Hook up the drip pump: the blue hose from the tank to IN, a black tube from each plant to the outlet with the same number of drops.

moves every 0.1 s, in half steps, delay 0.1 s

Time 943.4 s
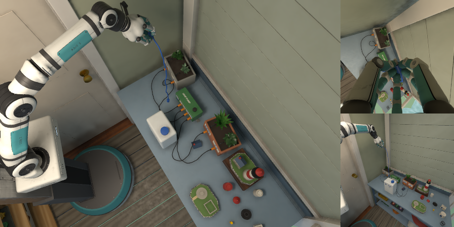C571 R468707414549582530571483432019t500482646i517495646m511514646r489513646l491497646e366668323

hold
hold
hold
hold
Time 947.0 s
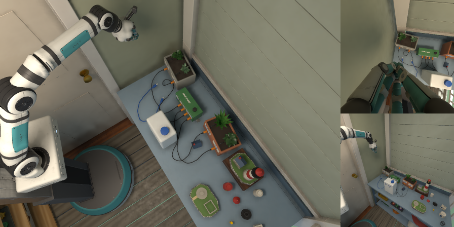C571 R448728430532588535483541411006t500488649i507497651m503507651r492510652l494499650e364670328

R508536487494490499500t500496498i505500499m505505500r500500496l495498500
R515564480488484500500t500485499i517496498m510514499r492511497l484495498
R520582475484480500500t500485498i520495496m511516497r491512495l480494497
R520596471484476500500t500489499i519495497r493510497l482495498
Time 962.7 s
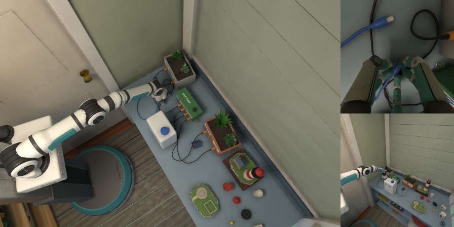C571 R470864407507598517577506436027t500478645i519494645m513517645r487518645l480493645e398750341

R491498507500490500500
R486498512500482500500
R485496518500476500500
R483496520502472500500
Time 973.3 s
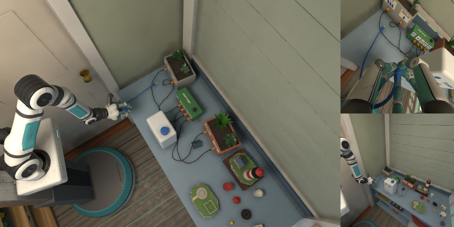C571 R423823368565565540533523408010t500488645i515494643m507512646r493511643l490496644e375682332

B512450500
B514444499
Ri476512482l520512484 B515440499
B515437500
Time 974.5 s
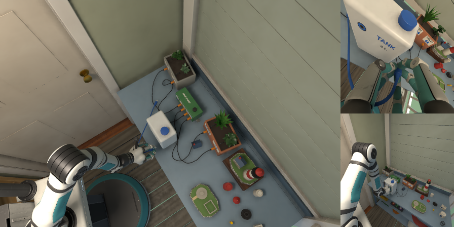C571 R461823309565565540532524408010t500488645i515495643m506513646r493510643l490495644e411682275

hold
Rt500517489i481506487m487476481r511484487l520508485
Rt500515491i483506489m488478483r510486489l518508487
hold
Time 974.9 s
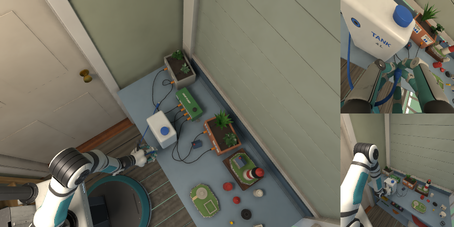C571 R462824307565565540532524408010t500487645i515495643m506513646r493510643l490495644e413682271

Rt500516490l518508486
hold
hold
hold
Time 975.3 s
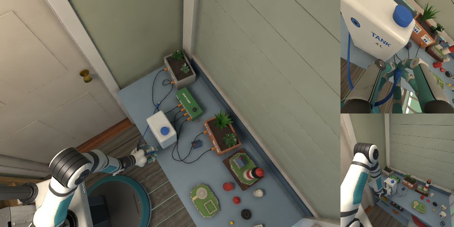C571 R462824307565565540532524408010t500487645i515495643m506513646r493510643l490495644e413682271

hold
hold
R498498500 B500498500
R495498503 B501497500
R493498505 B501495500
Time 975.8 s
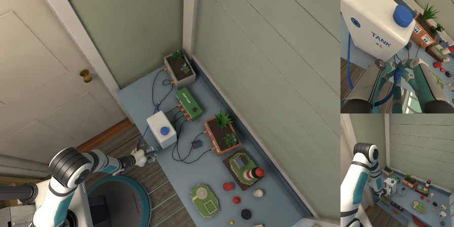C571 R462824307565565540532524408010t500487645i515495643m506513646r493510643l490495644e413682271

R491498509 B502493500
R490498513 B502492500
R488498514 B502491500
R486498516 B502489500
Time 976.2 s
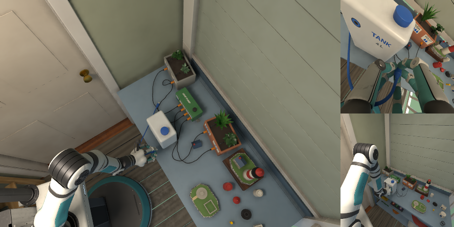C571 R462824307565565540532524408010t500487645i515495643m506513646r493510643l490495644e413683270

R486498516 B503488500
R485498518 B503487500
R485498522 B504486499
R482498524 B504485499
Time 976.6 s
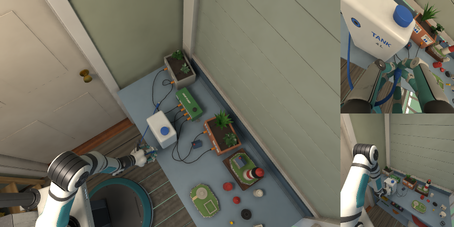C571 R462824307565565540532524408010t500487645i515495643m506513646r493510643l490495644e412683268

R482498524 B504485500
R482498524 B503485500
R480496523 B503485500
R480496525 B504484500
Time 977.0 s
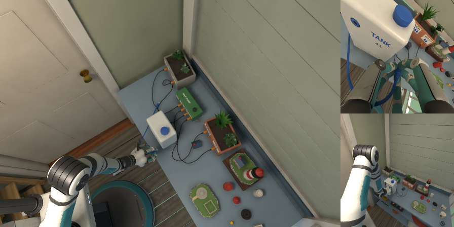C571 R462824307565565540532524408010t500487645i515495643m506513646r493510643l490495644e412683265

R482498526 B504484500
R484498524 B504484500
R482498524 B503485500
R483498522 B503486500
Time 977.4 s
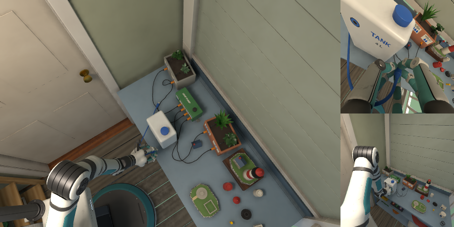C571 R462824307565565540532524408010t500487645i515495643m506513646r493510643l490495644e412684260

R485498520 B503487500
R485496518 B503488500
R488498516 B503489499
R488498514 B503490499
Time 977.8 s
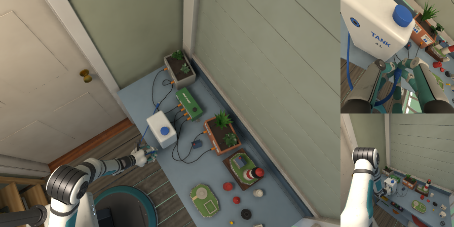C571 R462824307565565540532524408010t500487645i515495643m506513646r493510643l490495644e412685257

R490498513 B502491500
R490496511 B501492500
R491496507 B501494500
R493498503 B501496500
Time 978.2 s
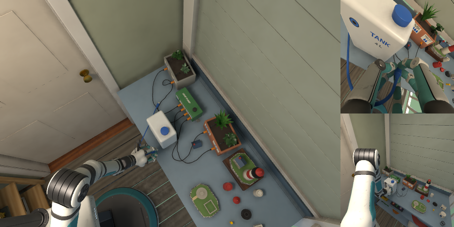C571 R462824307565565539532524408010t500487645i515495643m506513646r493510643l490495644e412685255

R498500502 B501498500
hold
hold
R498496498
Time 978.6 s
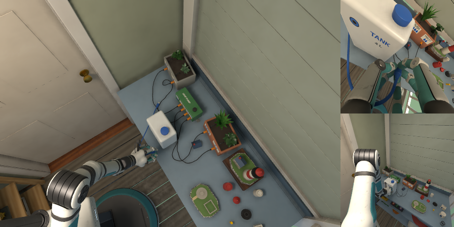C571 R463824307565565539532524408010t500487645i515495643m506513646r493510643l490495644e413685255

hold
hold
hold
R486502516503498492500
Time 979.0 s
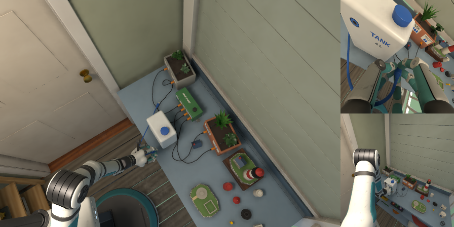C571 R463824307565565539532524408010t500487645i515495643m506513646r493510643l490495644e412685255

R469504536506496485500
R454508554509496477500
R448510563512496471500
R446512567516498470500
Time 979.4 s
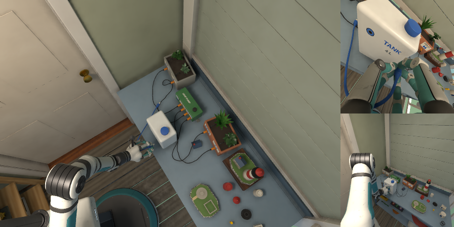C571 R454825318573551545538524411010t500487645i515495643m506513646r493510643l490495644e404695264

R446512567518498470500
R453510560518500474500
R464508551517502478500
R482506540514502484500
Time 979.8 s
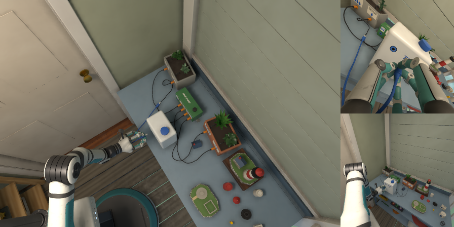C571 R445827332582529550543527414010t500487645i515495643m506513646r493510643l490495644e393711273

R498504528511502492500
R502500514507502497500
hold
hold
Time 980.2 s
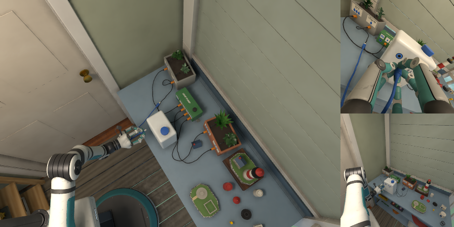C571 R444828337584523550543530415010t500487645i515495643m506513646r493510643l490495644e391716274

hold
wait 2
R502498498
hold
hold
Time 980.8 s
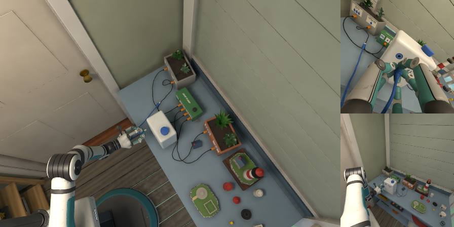C571 R445828337584523550543530415010t500487645i515495643m506513646r493510643l490495644e392716274

hold
R513498510502498498500
R523498520503496496500
R524498518
R515498510
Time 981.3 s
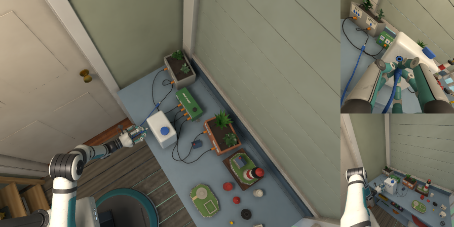C571 R448828340583521551545530416010t500487645i515495643m506513646r493510643l490495644e395718275

R506498503
hold
R500496498502500500500
hold
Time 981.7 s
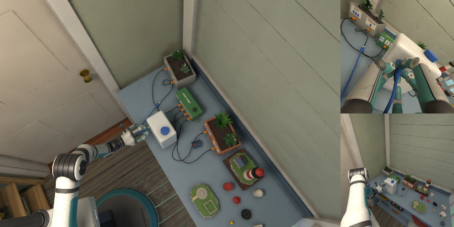C571 R449828341583521552545530416010t500487645i515495643m506513646r493510643l490495644e395718275

hold
hold
R500496498498500502500
R502496500
R504496501
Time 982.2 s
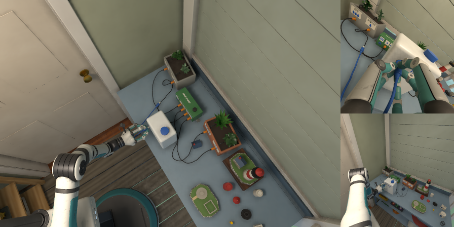C571 R450827341583522552544530416010t500487645i515495643m506513646r493510643l490495644e396717274

R502500498
R503500496
R503500496
R503500496
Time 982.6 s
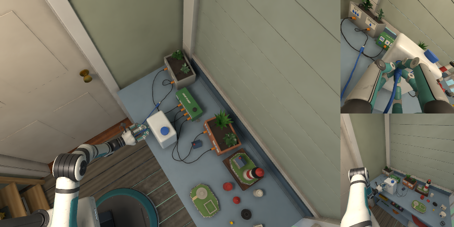C571 R450828341583522551544530416010t500487645i515495643m506513646r493510643l490495644e396718274

hold
R502498498t500517489i481507487m487476481r511484487l520508485
Rt500520487i478508485m485474478r513482484l523509482
R502498500t500522485i475509482m483471475r515480481l525510479
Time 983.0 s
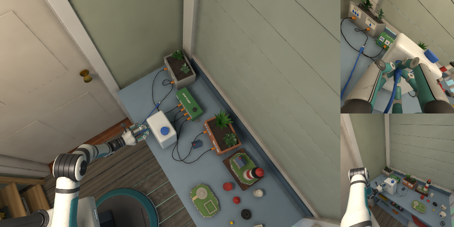C571 R450828341583522552545530416010t500487645i515495643m506513646r493510643l490495644e396718274

Rt500523484i474509480m482470473r516479480l527511477
hold
R502498498m483470473
hold
hold
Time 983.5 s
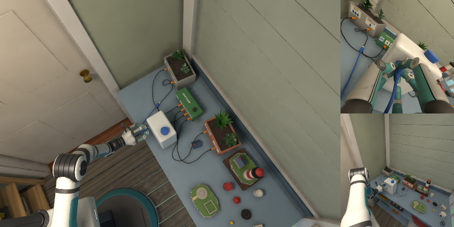C571 R451828341583522552544530416010t500488645i515495643m505513646r493510643l490495644e396718274

R506498501500498500500
R510498501500494502500
R512498504
R512500504496498499500
R510500503479500489500
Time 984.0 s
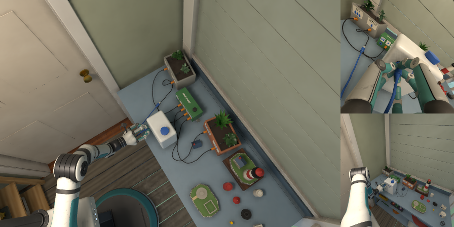C571 R452828342581523554547530417010t500488645i515495643m505513646r493510643l490495644e398717274

R508500503461500476500
R508500503454500471500
R508500501459500476500
R508500501492500497500
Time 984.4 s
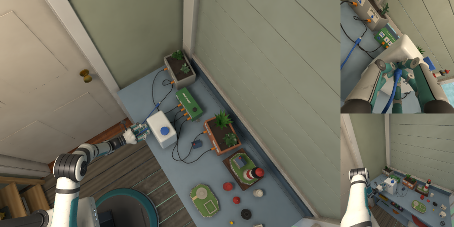C571 R452828342585523548549498413010t500488645i515496643m505514646r492510643l490495644e396719275

R508500501528500518500
R508500501544500529500
R508500501548500531500
R510502501550500534500
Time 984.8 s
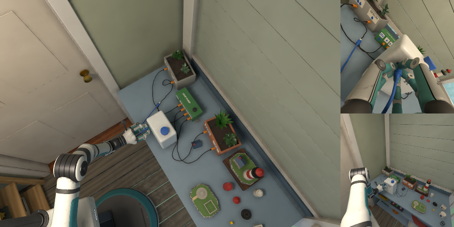C571 R452828342582523552548521415010t500488645i515495643m505514646r492510643l490495644e398718274

R510502501550500534500
R508504501548502531500
R508504501540502528500
R508504499507500507500
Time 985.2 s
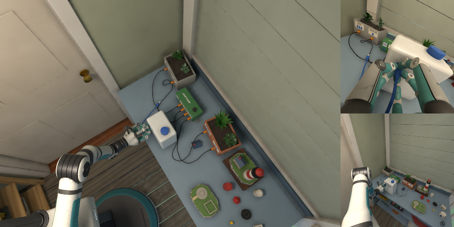C571 R452828343577521560539560430010t500488645i515495643m505513646r493510643l490495644e401718274

R508506499472500484500
R508506499455500473500i474507480m484469473l526512477
R506506499450500470500
R506506499450500470500
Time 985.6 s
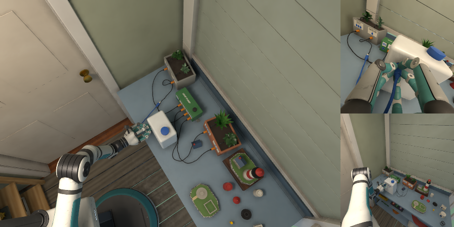C571 R453828343580522556545540420010t500488645i515496643m504513645r492509643l490495644e399718274

R506506499450500470500
R506506499450500470500
R506506499455500475500i474506481m485469473r518480479l526513477
R506506499488500496500
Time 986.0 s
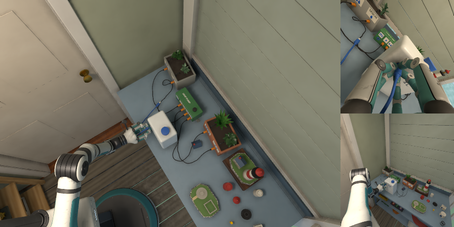C571 R453828343585522547549499413010t500488645i515496643m504514645r492510643l490495644e397720275

R506506499525500520500
R504506499544500531500
R504506499548500533500
R504506499548498533500
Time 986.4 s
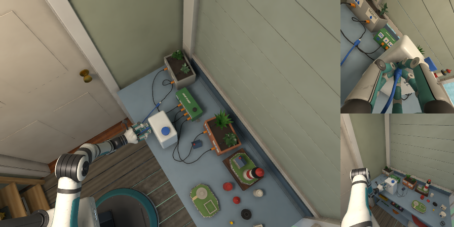C571 R454828343583522551548516414010t500488645i516494643m506513646r493510643l490496644e398719275

R504504499548498533500i473508480r515480480
R502504498548500533500i473510480r514479481l525511478
R502504500542500528500
R502504500509500507500i474511481l525509479
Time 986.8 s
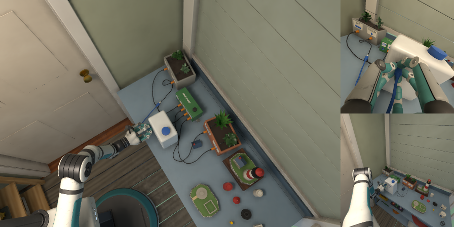C571 R454828343577521560538560430009t500488645i515492643m508512646r495510642l491497643e402719274

R502504500476500486500
R500504500474498486500
Ri474512480m481471473r513479482l525509478
R496502497
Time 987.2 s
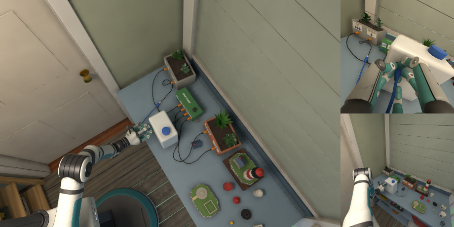C571 R455828344579521558541552425009t500487645i516493643m507512646r495510642l491496643e401719274

R495500495500500500500
hold
R492502497
Ri474513480l526508479
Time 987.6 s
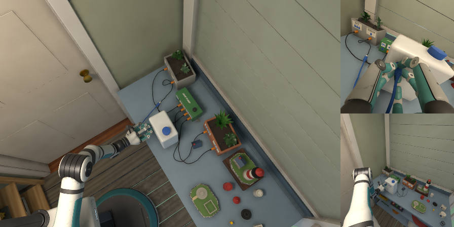C571 R455828343579521558542551425010t500488645i516493643m507513646r494510642l491496643e401719274

hold
hold
Rr512478481l526507478
hold
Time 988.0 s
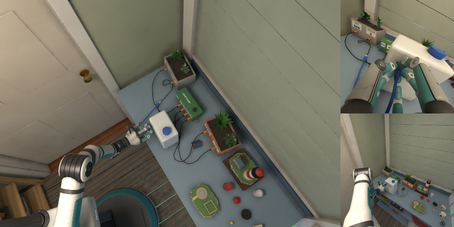C571 R455828343579521558541551425010t500488645i516493643m507513646r494510643l491496644e401719274

hold
hold
hold
hold
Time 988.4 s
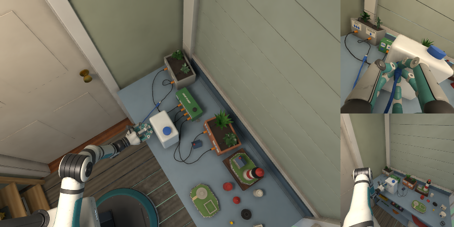C571 R455828343579521557541551425010t500488645i516494643m506513646r493510643l491495644e401719274

hold
hold
hold
hold
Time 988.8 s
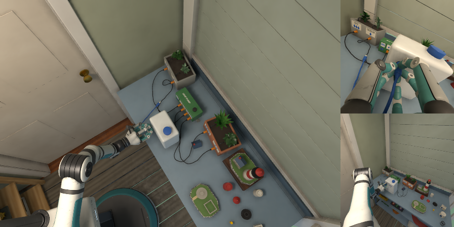C571 R455828343579521557541551425010t500488645i516495643m506513646r493510643l491495644e401719274

hold
hold
hold
hold
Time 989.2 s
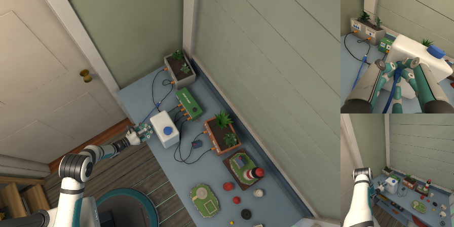C571 R455828343579521557541551424010t500488645i516495643m506513646r493509643l491495644e401719274

Rt501523484i473511479r514480481l526509478
R494500501
Rt501519488i480508486m488473480r513485487l521508484
Rt501516490i483507489m491476483r511488490l518507487
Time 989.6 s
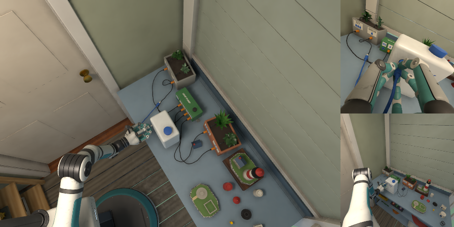C571 R454829344579521558542551425010t500488645i515496643m504514645r492509643l491495644e400719274

Rt501516490
Rt501516489i483506488
hold
R497498495
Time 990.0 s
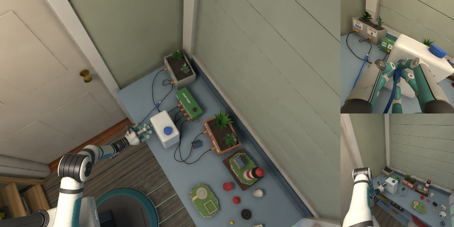C571 R454829343579521558542551425010t500487645i515496643m504514646r492509643l490495644e401719274

R491498493
R488496488496500497500
R488496486485504492500
R492496485477506489500i482506488m491475482r512488489l518508486
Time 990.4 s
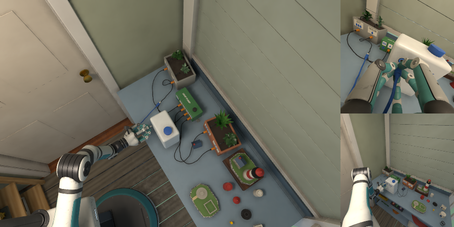C571 R452828342579522557542548423010t500487645i515496643m504514646r492509643l490495644e400718274

R494496485474506486500
R494496487478504487500
R497496492489502494500
hold
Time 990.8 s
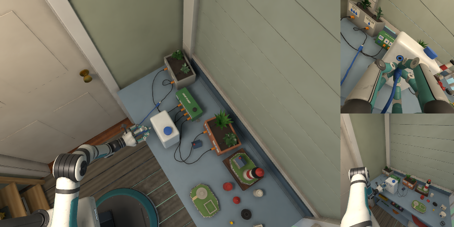C571 R451828339583524550543530415010t500487645i515495643m505514646r492510643l490495644e396717274

R501498496500502500500
Rt501517490i482505488m491475483l517509487
hold
R502498502
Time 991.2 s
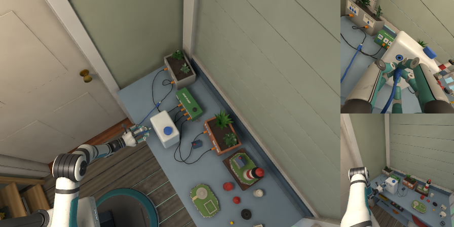C571 R451828339584524550542530414010t500487645i515495643m505514646r492510643l490495644e396717274

R507496509
R510496514
R512496512
R511496506
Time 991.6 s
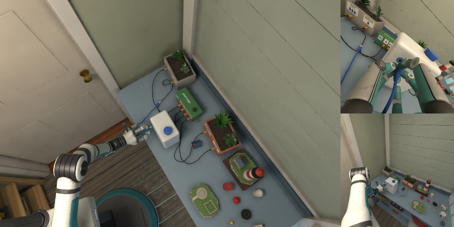C571 R453828342584524549542530414010t500487645i515495643m505514646r492510643l490495644e398718274

R506498501
hold
Rm491474482r512489489
hold
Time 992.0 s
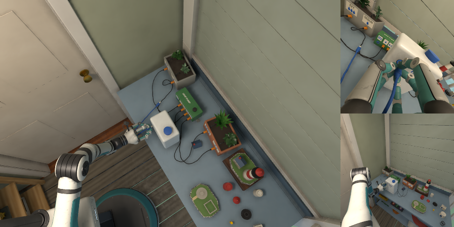C571 R454828342584524550542530414010t500487645i515495643m505514646r492510643l490495644e398718274

hold
R500496498502500498500
R502496498
R504496499
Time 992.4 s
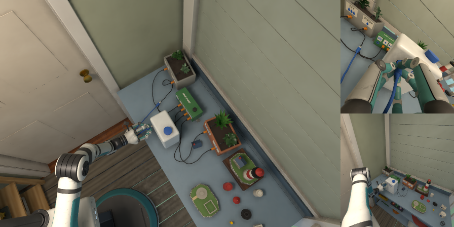C571 R454828342584523550542530415010t500487645i515495643m505513646r493510643l490495644e398718274

R504496499
R504498501506500503500
R502498500511500506500
R502498498519500511500
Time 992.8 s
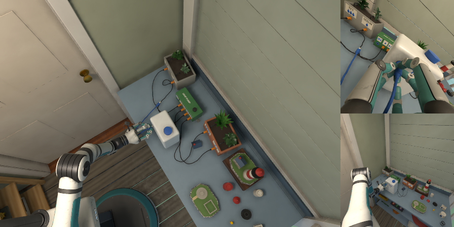C571 R455828343583523551542535416010t500487645i515495643m505513646r493510643l490495644e399718274

R504496499524498514500
R504496501528498516500t500518488i480506487m490473481r513487489l519509486
R504498501524500514500t500520486i477507484m488470477r515485486l522510483
R504498501506500503500t500522484i475508481m487468474r516482483l524511479
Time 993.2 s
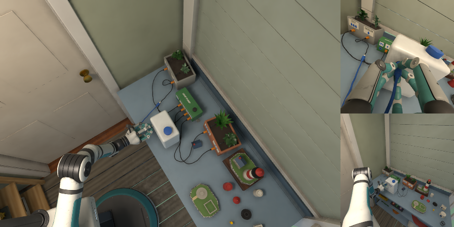C571 R455827343581522555537554425010t500488645i515495643m505513646r493510643l490495644e401718274

R506498501483500489500t500523483i473508480m486467472r517481481l525512478
R506498503472500484500
R506498503468500481500
R504498501468500481500
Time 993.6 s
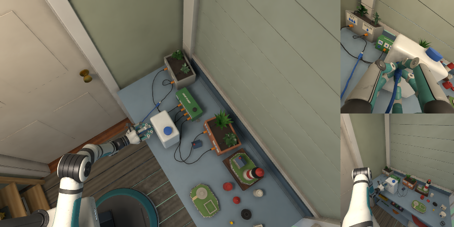C571 R456828343583522552542536417010t500488645i515495643m505514646r493510643l491496643e400718274

R504498501468500481500
R504498501466500481500
R504498501468502483500
R504498501481502489500
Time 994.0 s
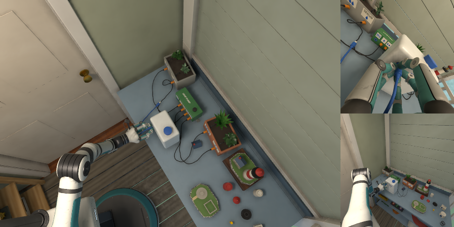C571 R457828343585523547545513412010t500488645i515495643m505514646r493510643l491496643e399719274

hold
hold
hold
R504498501481500489500
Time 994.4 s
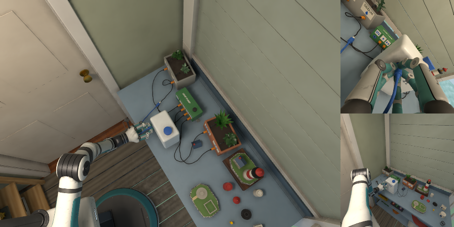C571 R457828343586523545545507411010t500488645i515495643m505514646r493510643l491496643e398720275

R504498501470500484500
R506498501494500497500
R506498501524500514500
R506496501537500522500i474509479l525510479
